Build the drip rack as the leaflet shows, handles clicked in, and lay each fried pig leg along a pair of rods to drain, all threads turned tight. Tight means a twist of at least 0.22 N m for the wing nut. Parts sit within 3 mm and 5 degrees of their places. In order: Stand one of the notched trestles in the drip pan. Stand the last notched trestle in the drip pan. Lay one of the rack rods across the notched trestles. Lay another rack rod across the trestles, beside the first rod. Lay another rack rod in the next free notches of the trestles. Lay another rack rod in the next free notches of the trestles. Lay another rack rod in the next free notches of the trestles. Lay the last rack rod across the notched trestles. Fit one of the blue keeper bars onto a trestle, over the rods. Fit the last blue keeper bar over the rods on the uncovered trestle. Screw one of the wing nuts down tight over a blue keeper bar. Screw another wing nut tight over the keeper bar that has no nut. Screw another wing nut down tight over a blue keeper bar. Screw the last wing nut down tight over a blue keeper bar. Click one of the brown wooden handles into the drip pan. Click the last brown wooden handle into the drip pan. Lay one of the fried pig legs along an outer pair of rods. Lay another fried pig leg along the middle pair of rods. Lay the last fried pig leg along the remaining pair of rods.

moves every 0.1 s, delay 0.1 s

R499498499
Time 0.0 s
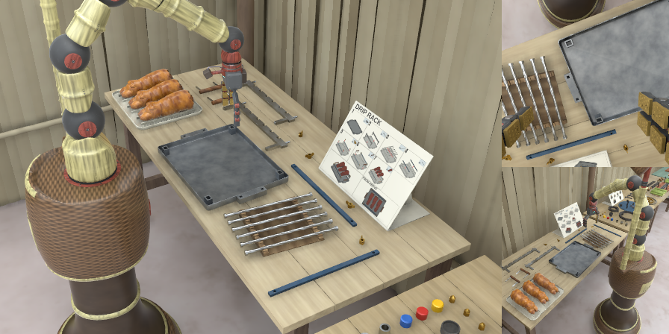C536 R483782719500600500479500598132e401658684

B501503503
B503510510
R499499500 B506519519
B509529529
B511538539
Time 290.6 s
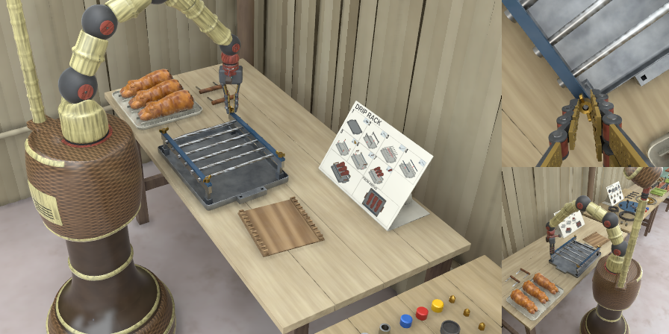C536 R480832820501600500401501515015e418691774

R499498499501558499500
R500498499501558499500
R500498500501559500500
R500498500501559499500
R499498500501559499500
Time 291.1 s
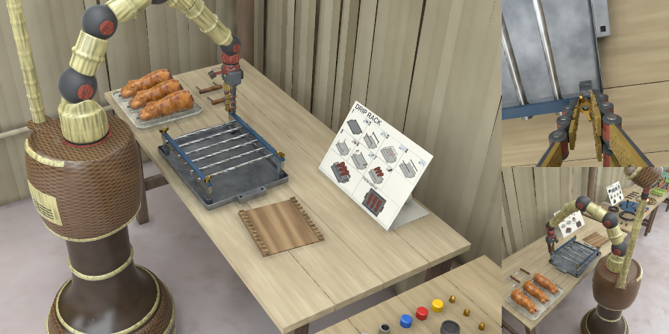C536 R480832820500600499470501595015e419691774

R499498500501558499500
R500498500501558499500
R500498500501559499500
R500498500501559499500
R500498500501559499500
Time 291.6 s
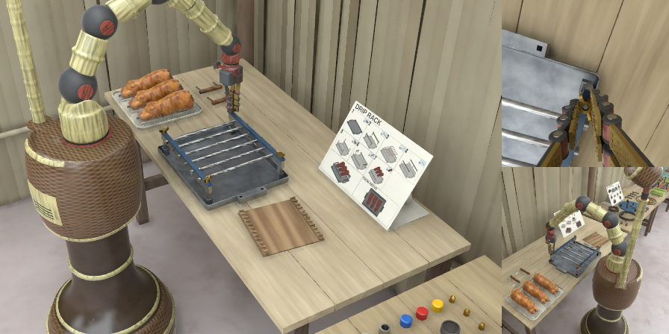C536 R480832820500600499572500570015e419691774

R500498500500559498500
R500498500500558498500
R500498500501558498500
R500498499501559498500
R500498499500555499500
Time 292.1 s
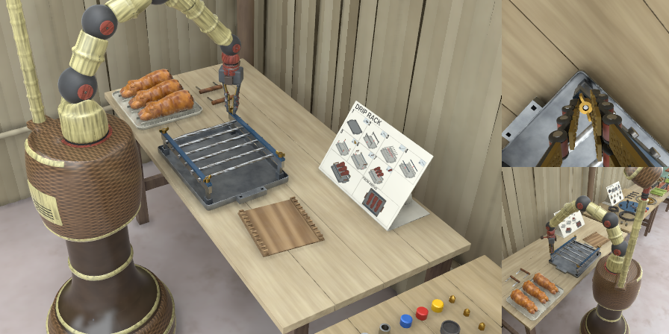C536 R480832820500600500594500467015e419691774

R500498499500534499500
R500498499500512499500
hold
hold
R500498499500499499533
hold
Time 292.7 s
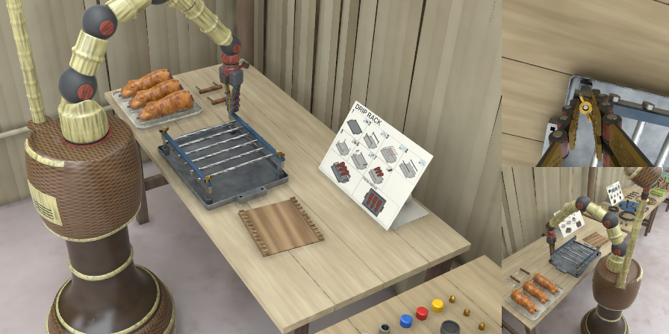C536 R480833820500600500573500431015e419691774

R500498499500498499500
hold
R498499499500497499500
R498498499500496500500
R499497499500492500500
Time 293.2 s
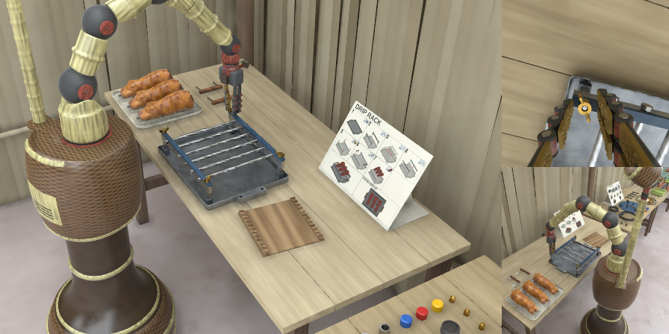C536 R480832820501600500575499433038e418691774

R500497499500484500500
R499498499500467500500
R499498499500451500500
R499498499499444500500
R499498500499442500500
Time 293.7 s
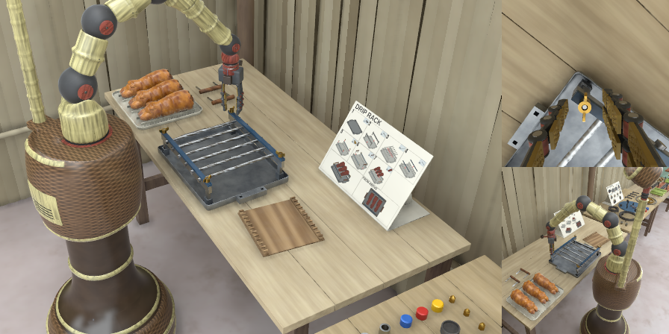C536 R480832820501600500597499477048e418691773

R499499500500442500500
R499499499500443500500
R499498499499443500500
R499498499499442500500
R499498499499442501500
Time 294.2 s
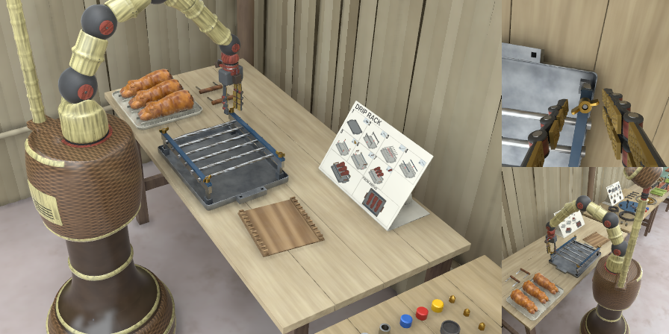C536 R480832820501600500566499575048e418691774

R499498499500443501500
R500498500500443500500
R500498499500443500500
R499498499500443500500
R499499500500442500500
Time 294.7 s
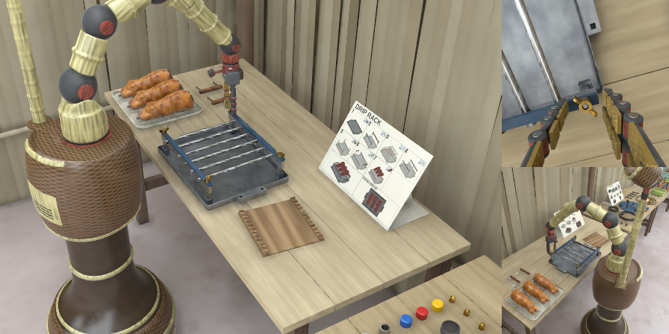C536 R480832820501600500463500593048e418691774

R499499500499442500500
R499498499499443500500
R499498499500443500500
R499498499500442500500
R499498499500442500500
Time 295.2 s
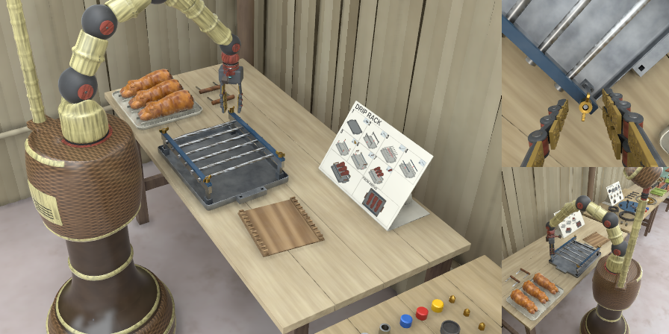C536 R480832820501600500401501510048e418691774

R500498500500443500500
R500499500500443500500
R499499500499443500500
R499498499499442500500
R499498499500442500500
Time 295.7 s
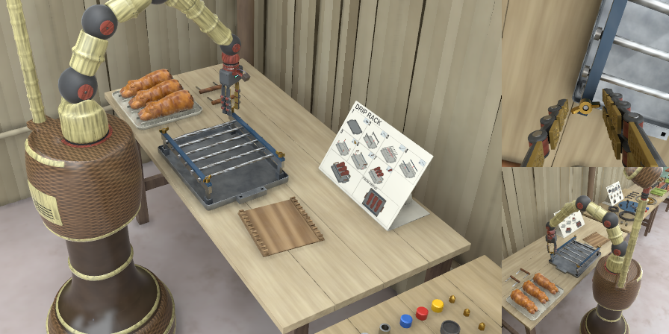C536 R480832820501600500445500416048e419691774

R499498499500443500500
R499498499500447500500
R499498500500467500500
R499498500500488500500
hold
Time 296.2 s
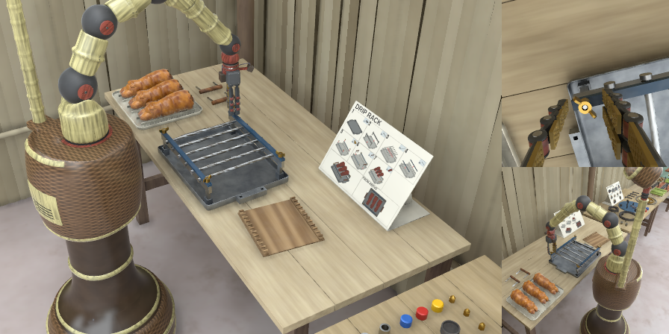C536 R480832820501600500535499406048e418691774

hold
R499498499500500500460
R499499499500498500500
R499499500
R499499500500499500500
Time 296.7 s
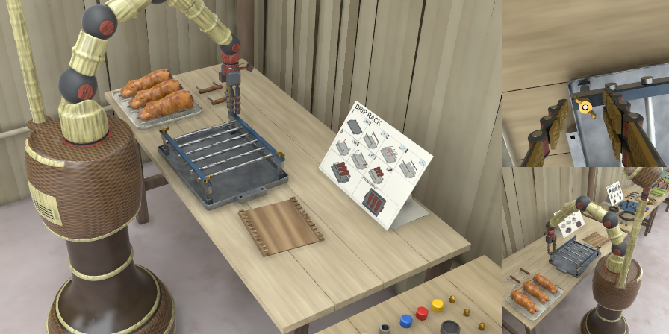C536 R480832820501600500539499408048e418691774

R499499500
R499499499500501500500
R499499499500506500500
R499499500501513499500
R500498501501531499500
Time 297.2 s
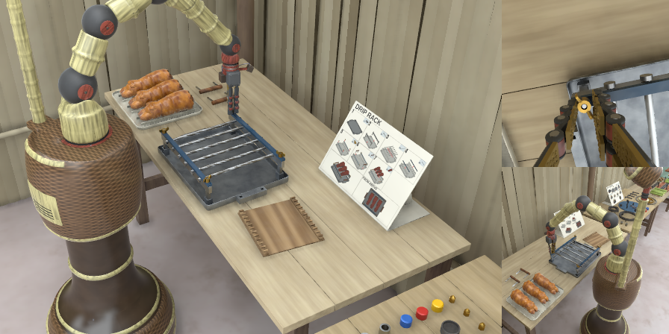C536 R480832820501600499533499406018e419691774

R500498499500549500500
R500498499500557500500
R499498499501559499500
R499498499501559499500
R500498499501559500500
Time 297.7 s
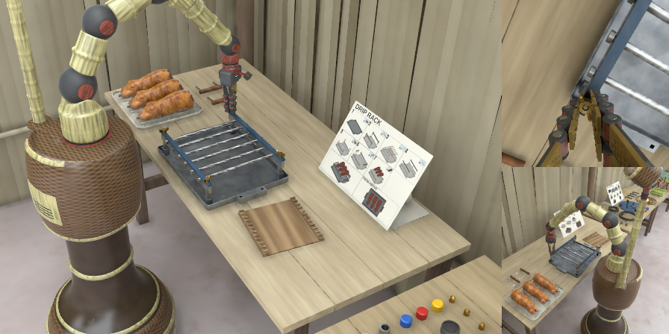C536 R480833820501600500442501418015e418691774

R500498499501559500500
R499498499501558500500
R499498499501558500500
R499498499501559500500
R499498499501559500500
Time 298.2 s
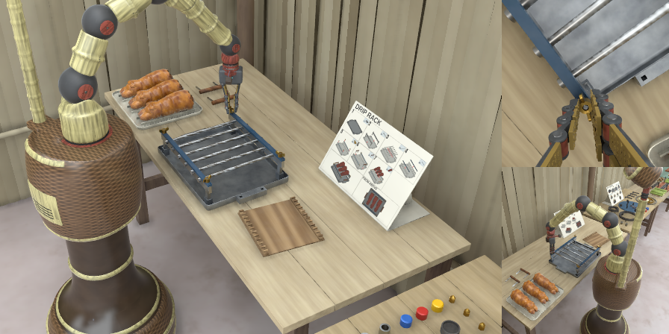C536 R480833820501600499401501515015e419691774

R499498499501559499500
R499498499501558499500
R500498500501558499500
R500498500501559499500
R500498500501559499500
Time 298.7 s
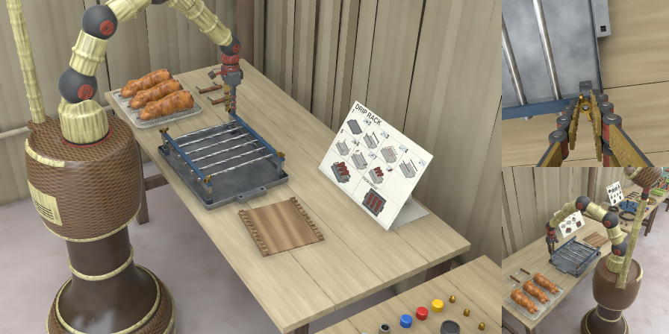C536 R480833820501600499469501595015e419691774

R500498500501558499500
R500498500501558499500
R499498500501559499500
R499498500501559499500
R500498500501559499500
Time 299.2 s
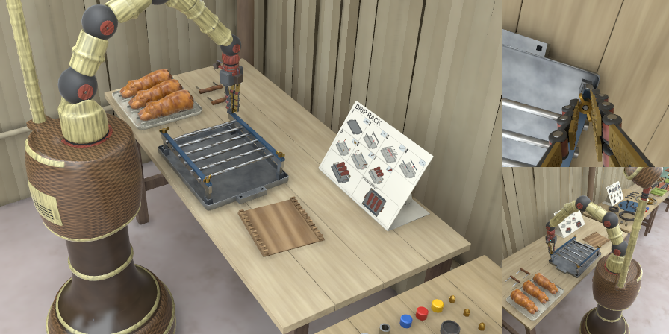C536 R480833820500600500572500570015e419691774

R500498500500559498500
R500498500500559498500
R500498500501558498500
R500498500501558499500
R500498499500555499500
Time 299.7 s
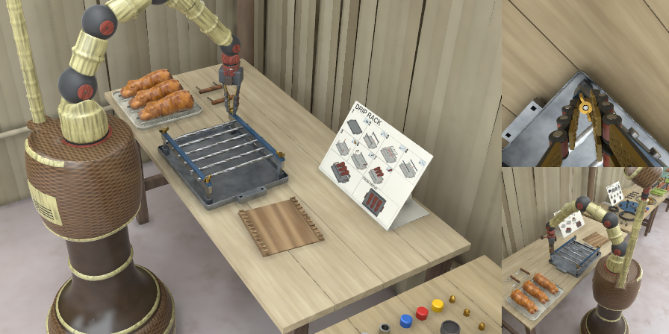C536 R480833820500600500594500467015e419691774

R500498499500534499500
R500498499500512499500
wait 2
R500498499500499499533
hold
R500498499500498499500
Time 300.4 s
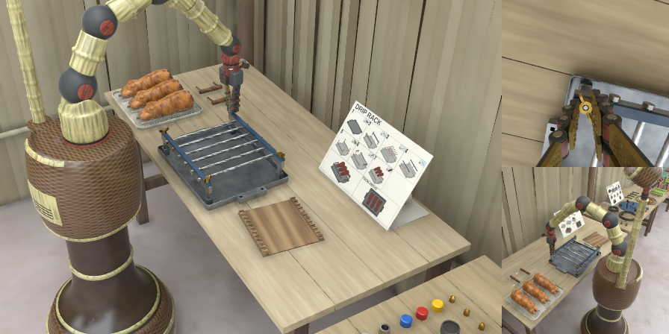C536 R480833820500600500573500431015e419692774

hold
R500498499500497499500
R499498499500496499500
R498497499500491499500
R499496499500483500500
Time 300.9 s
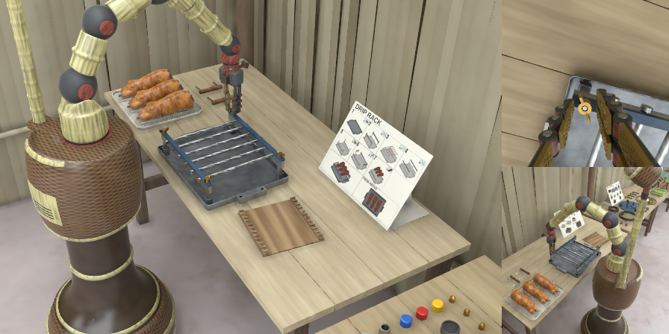C536 R480833820501600500576499436036e419691774

R499497499500468500500
R499498499499453500500
R499498499499446500500
R499498500500444500500
R499499499500444501500
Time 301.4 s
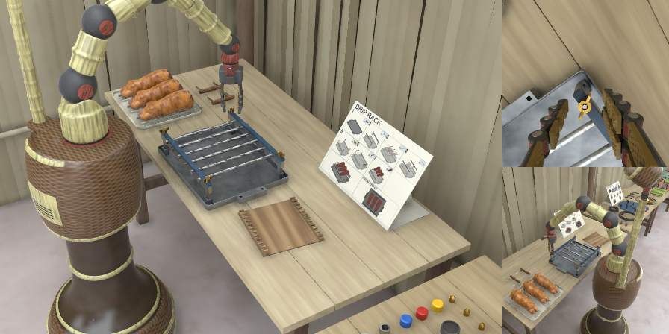C536 R480832820501600500600499507048e418691774

R499498499499444500500
R499498499500444500500
R499498500500444500500
R499499499499445500500
R499499499499445500500
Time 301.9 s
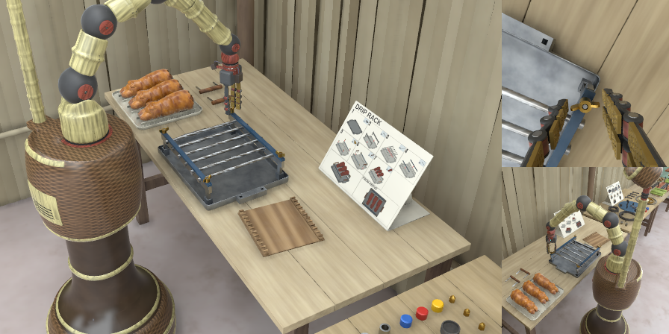C536 R480832820501600500542499591048e418691773

R499498499499444500500
R500498500500448500500
R500498500500468500500
R499498499500489500500
R499498499
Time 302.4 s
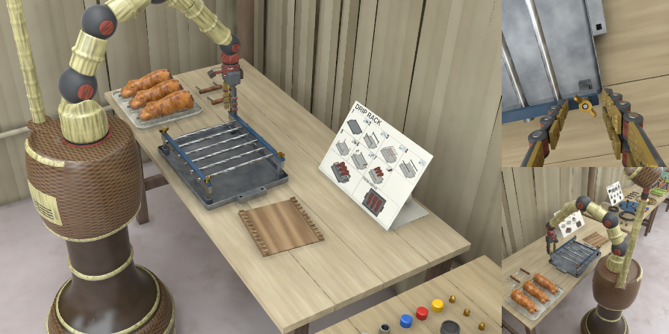C536 R480832820501600500463501593048e418691774

hold
R499499499500500500460
R499499499500499500500
R499498499500498500500
R498499499500498500500
R498500499
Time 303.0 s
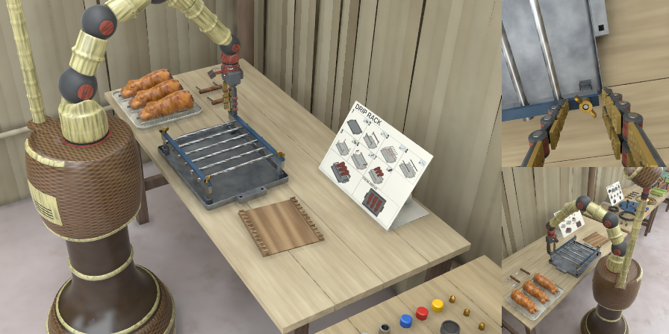C536 R480832820501600500461501592045e418691774

hold
R500500499500501500500
R500499499500505500500
R499499498500513500500
R499498499500529500500
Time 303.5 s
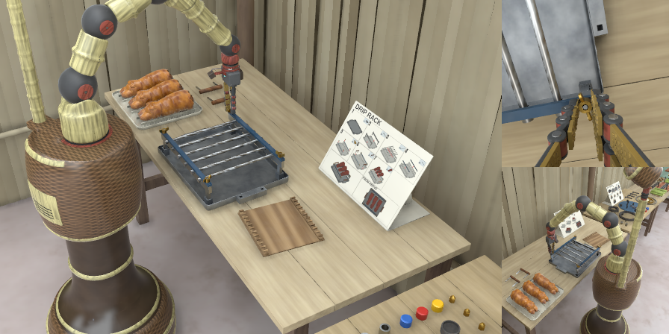C536 R480833820501600500466501594017e419691774

R499498499500544500500
R500498500501551500500
R500498500501553499500
R500498500501553499500
R500498500501552499500
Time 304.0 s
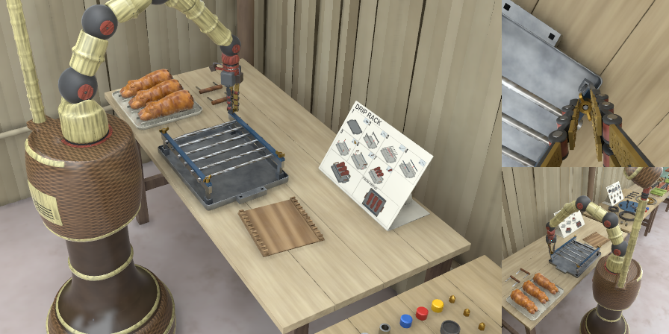C536 R480833819501600500549500587015e419691774

R500498500501552499500
R500498500501552499500
R500498500500552499500
R500498500500549499500
R500498500501532499500
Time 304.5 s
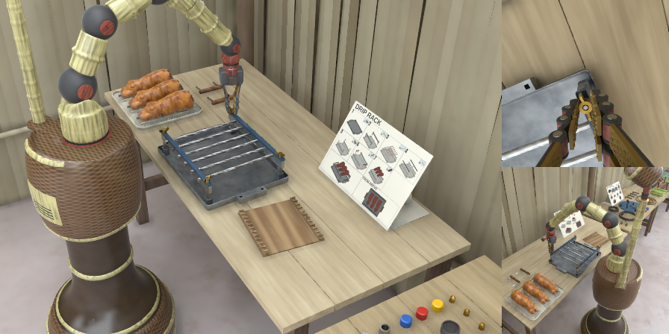C536 R480833820500600499600500509015e419692774

hold
R499498499500505499500
hold
hold
R499498499500511499500
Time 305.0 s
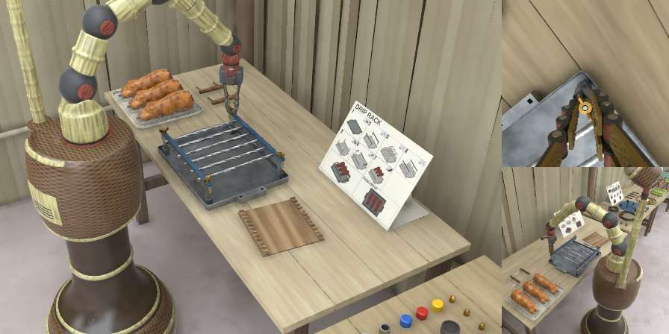C536 R480833820500600500600500492016e419691774

R499498499500517499500
R499498499500513499500
R499498500500507499500
R499498500
hold
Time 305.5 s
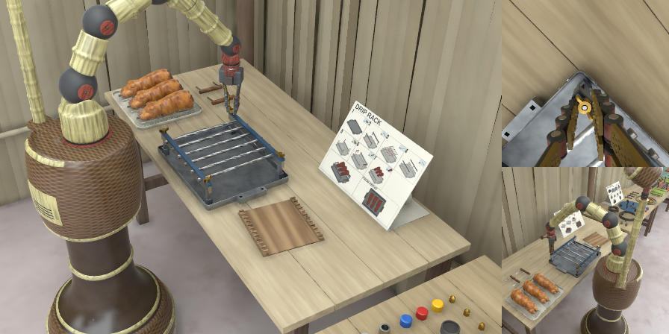C536 R480833820500600500598500478018e419691774

R499498500500503499518
hold
hold
hold
hold
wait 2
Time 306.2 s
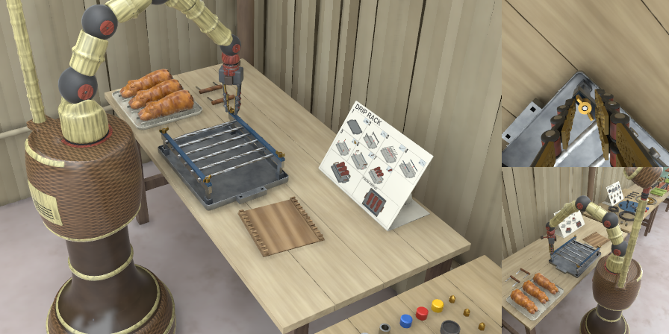C536 R480833820501600500597499476031e419691774

hold
R499496499
R499484502
R498472508500497500500
R496474522500488499500
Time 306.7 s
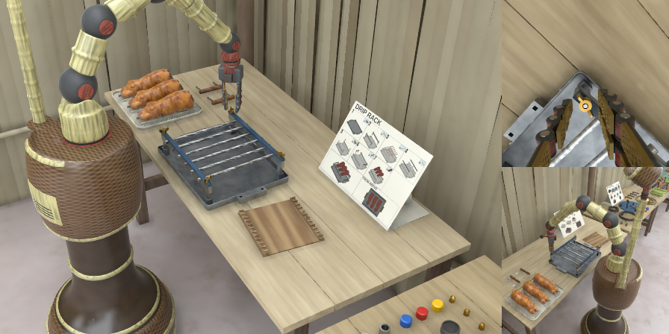C536 R480829821501600500597499476036e418690773

R494485533500478497500
R495494534500473497500
R495498530500472497500
R496499527500472497500
R496498525501472497500
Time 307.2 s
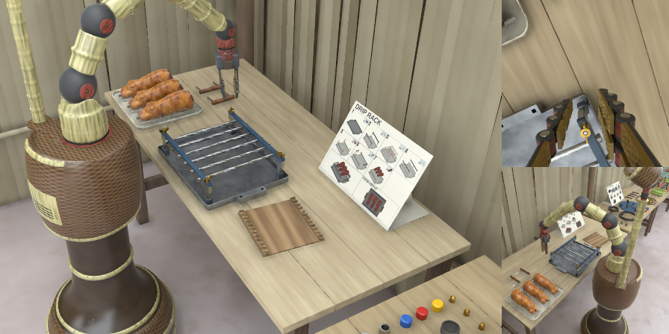C536 R477823837506600501598494520036e413689779

R496499525502472497500
R495501526502472497500
R495503526502472498500
R496503526503472498500
R496504526503473498500
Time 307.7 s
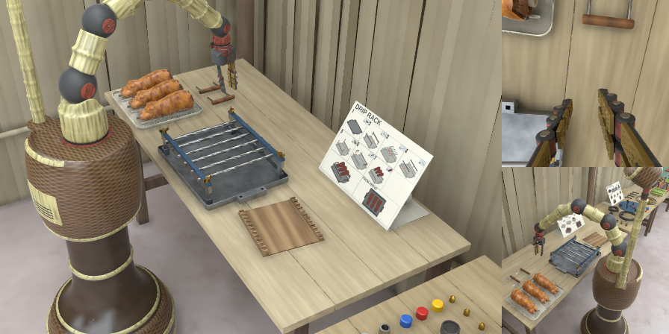C536 R475825852509599507573489567036e411692785

R496504525503473498500
R496504525503472498500
R496506525503472499500
R496507525504472499500
R496509524504472499500
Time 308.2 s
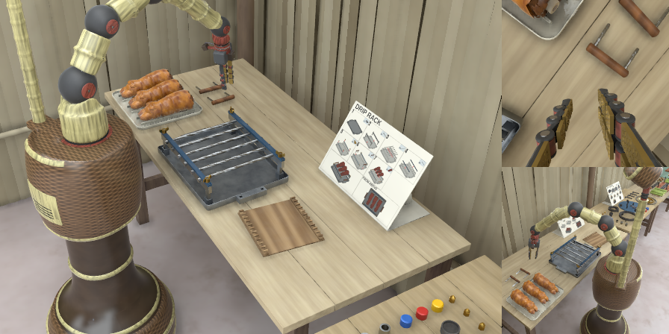C536 R472828867506599516529483594036e412698791

R496509523504472499500
R496510522504472500500
R496512521504472501500
R496515520504472501500
R497520519504473501500
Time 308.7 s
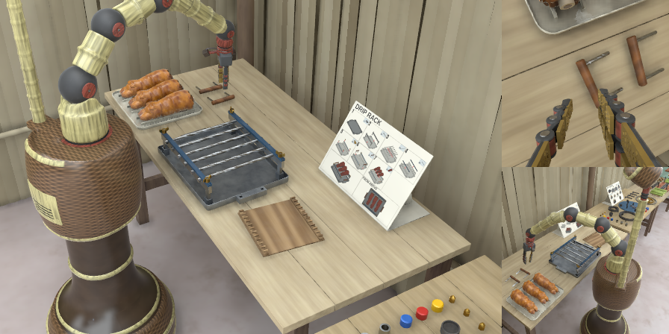C536 R470835880495597522477477595036e416708797

R497523517504475501500
R497524511503483500500
R499520505502491500500
R499510501
hold
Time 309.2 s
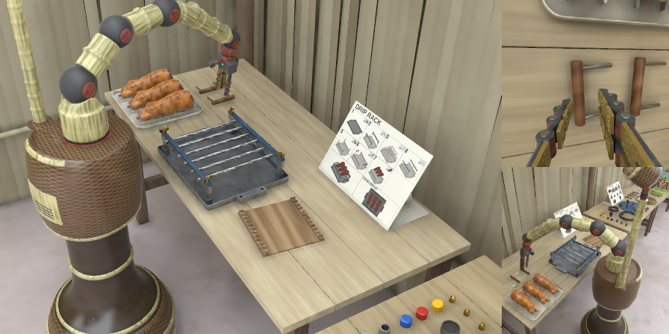C536 R469848887486596523448473581036e420724803

hold
hold
hold
hold
R501499498
hold
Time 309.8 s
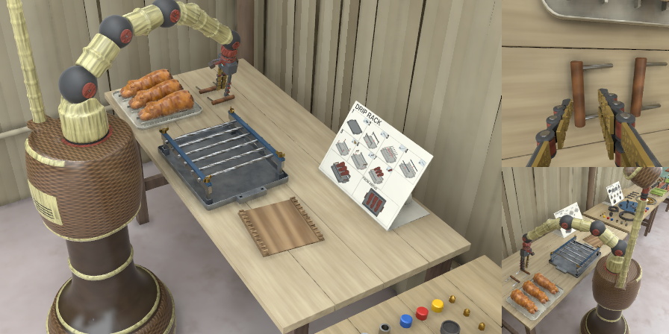C536 R469848887486596523448473581036e421725803

hold
hold
R499510498500499500492
R498521498500499501500
R497525498
R500518499
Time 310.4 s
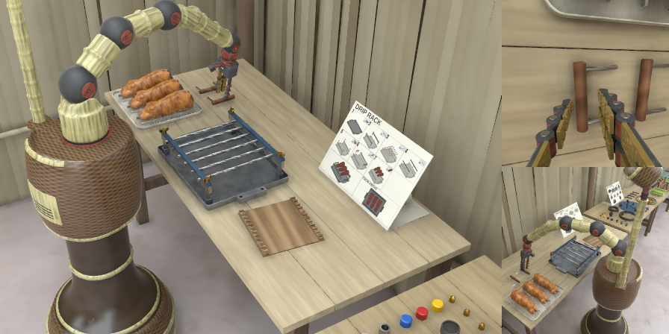C536 R468853887485596523448473581036e421729804

R500509498
hold
hold
hold
hold
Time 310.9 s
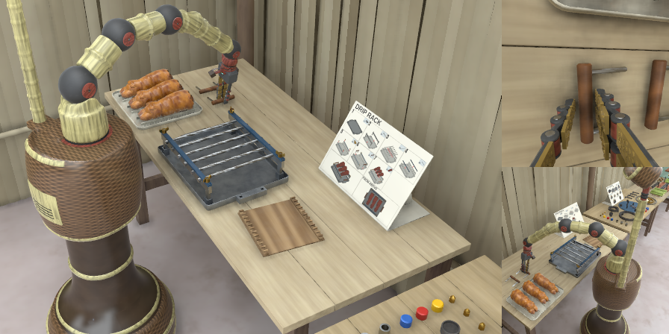C536 R468858887485596523448473581028e422732804

hold
R499500498500500500482
hold
hold
hold
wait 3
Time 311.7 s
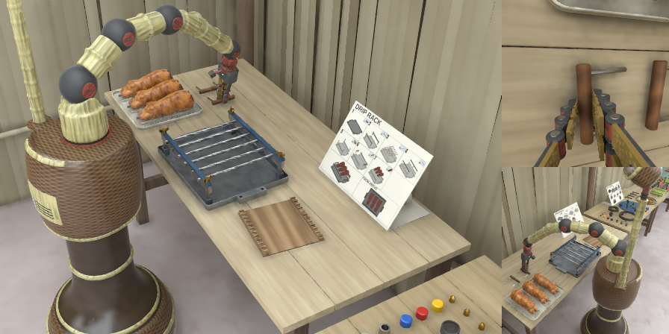C536 R468858887485596523448473581019e422732804

hold
R500490498
R500474497
R502456491501501499500
R503445480501502499500
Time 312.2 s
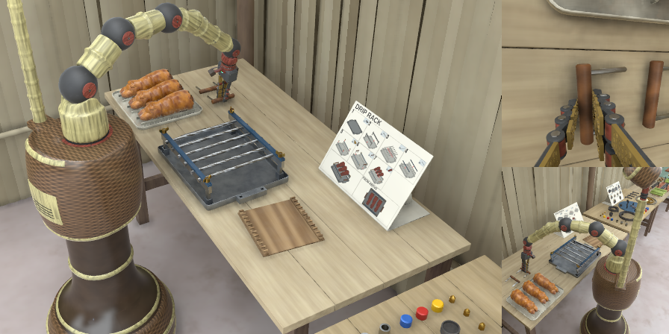C536 R468855886485596523448473581019e421729803

R505445468500504500500
R508450458499506502500
R509459451498509504500
R510465446496514508500
R509471447495520511500
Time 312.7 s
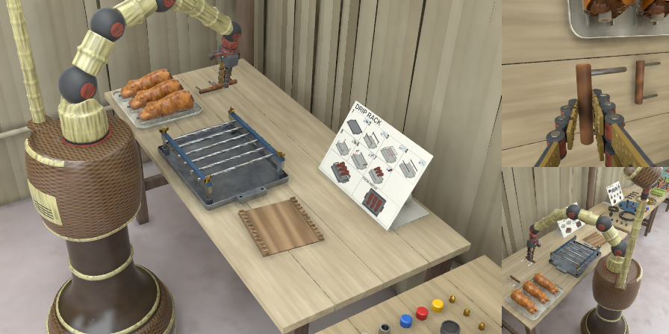C536 R472828868487596525456472586019e419703789

R508477452494523513500
R506483457494524514500
R506485459494524514500
R506487459493524515500
R506487459493524515500
